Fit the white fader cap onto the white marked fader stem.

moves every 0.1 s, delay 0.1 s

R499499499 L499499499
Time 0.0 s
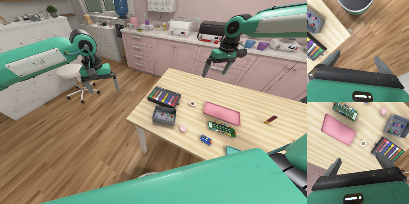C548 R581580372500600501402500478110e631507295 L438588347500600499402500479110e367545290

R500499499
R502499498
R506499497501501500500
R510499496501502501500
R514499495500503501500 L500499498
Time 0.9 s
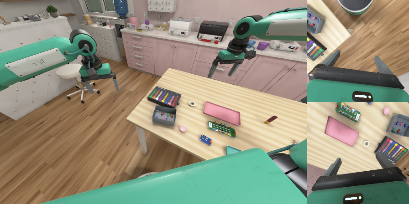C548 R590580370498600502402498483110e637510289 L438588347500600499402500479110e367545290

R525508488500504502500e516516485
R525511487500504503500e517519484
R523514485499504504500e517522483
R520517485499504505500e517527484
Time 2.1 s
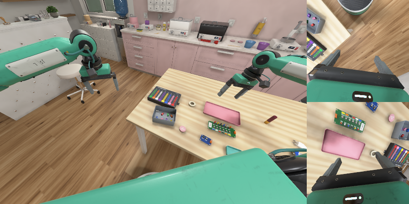C548 R605605357475597498403475492110e656549273 L438588347500600499402500479110e367546290

R459527497500491507500e494553519
R452523499500489507500e490547524
R447518501500487506500e486544529
R444513501501486505500e481538534
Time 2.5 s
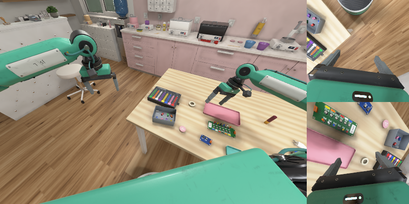C548 R587618356464593492410463478110e654569279 L438588347500600499402500479110e367545290

R441509500502485504500e478533536
R440505499503484503500e474526540
R441501499503483501500e472519542
R443497497504483500500e470512542
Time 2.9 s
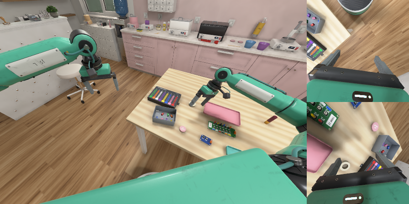C548 R563623356462591485419459458110e646583294 L438588347500600499402500479110e367545290

R446494496504483499500e469506541
R449493494505483498500e468502540
R452492493506483497500e469496538
R457491493506484496500e468491536
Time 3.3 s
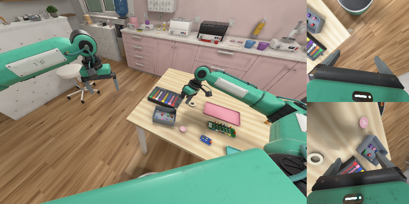C548 R542622355466592482430463439110e633586311 L438588347500600499402500479110e367545290

R462489493506485495500e469488533
R466490492507486494500e469484531
R471490492507487494500e471483527
R475490493506488494500e472482524
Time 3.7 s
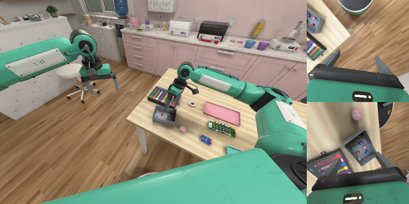C548 R523618352479597485446475419110e620580325 L438588346500600499402500479110e367545290

R478491494506489494500e474482521
R482492494506490494500e475483518
R485493495506491494500e479482515
R488494496506493495500e482483512
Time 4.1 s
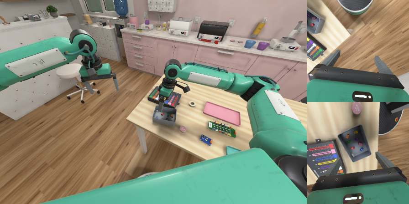C548 R513614349490599491459488410110e609572334 L439588346500600499402500479110e367545290

R490494497505494496500e483485510
R493495497504495496500e486487508
R495496497503496497500e488490506
R496497498502497498500
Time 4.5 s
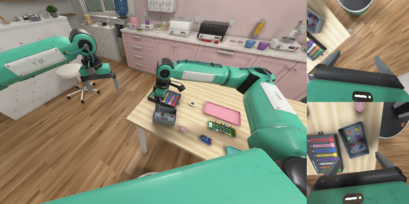C548 R509612348498600498467498406110e603565339 L439587346500600499402500479110e367545290

hold
hold
hold
hold
hold
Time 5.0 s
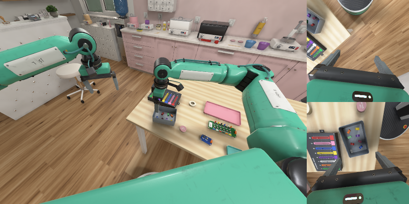C548 R508611348500600500470500405110e601563339 L439587346500600499402500479110e367545290

R500498498
hold
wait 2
R498507498500498500473
R495516497500496500500
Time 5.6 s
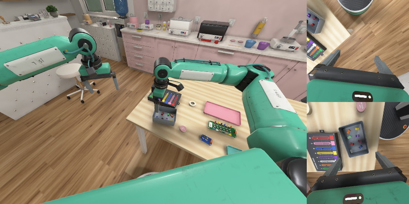C548 R508611347500600500470500405110e601563339 L439587346500600499402500479110e367545290

R492524496501495500500
R491526496501495500500
R492523496500495500500
R494517497500496500500
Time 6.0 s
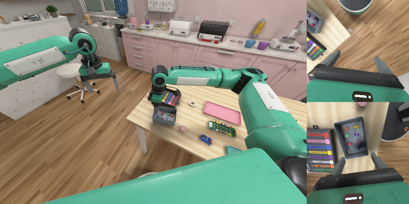C548 R505620346500600500476500403083e598568340 L439587346500600499402500479110e367545290

R497509497
hold
hold
hold
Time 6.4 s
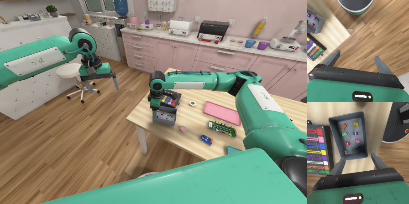C548 R503625345500600500480500402083e597570341 L439587346500600499402500479110e367545290

hold
R501510501501501500500
R501521503501502500500e502509498
R501527502501502501500e499510498
R501527500
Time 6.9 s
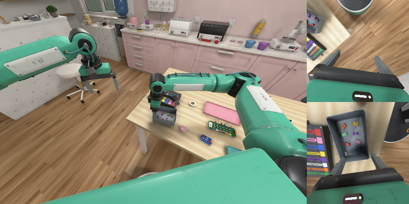C548 R503630346500600501478501402083e597573340 L439588346500600499402500479110e367545290

R500521499
R500513499500500500500
R500507499
R500505499
